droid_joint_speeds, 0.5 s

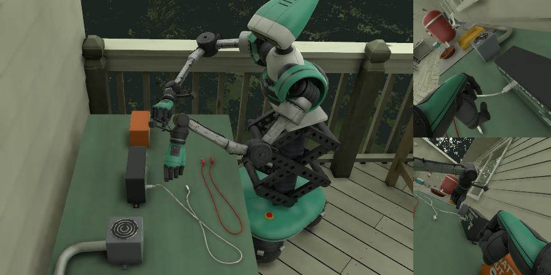R joints 90 36 -96 89 18 10 67, 611 66 831, 23 65 -73, 43 60 67, 0, tips 21 44 80, 17 47 124, 6 44 75, -10 40 66, -22 38 60. L joints 54 22 -16 87 -9 -108 74, 634 346 810, 10 -2 -99, -29 -96 -1, 10, tips 18 -29 107, 18 -65 107, 7 -44 74, -10 -40 66, -22 -39 60. Torso joints 149. Base. Camera 812 1542 1933, -20 -77 -61, -97 22 5

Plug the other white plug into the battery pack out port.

[-0.09, -0.17, 0.09, -0.02, -0.01, -0.19, -0.05, 1.00, 0.000, 0.000, 0.000, 0.000, 0.000, 0.000, 0.000, 0.000, 0.000, 0.000, 0.000, 0.000, 0.000, 0.000, 0.000, -0.47, 0.26, 0.30, 0.61, 0.49, 0.27, -0.40, 0.90, 0.000, 0.000, 0.000, 0.000, 0.000, 0.000, 0.000, 0.000, 0.000, 0.000, 0.000, 0.000, 0.000, 0.000, 0.000, 0.000, 0.000, 0.000, 0.000]
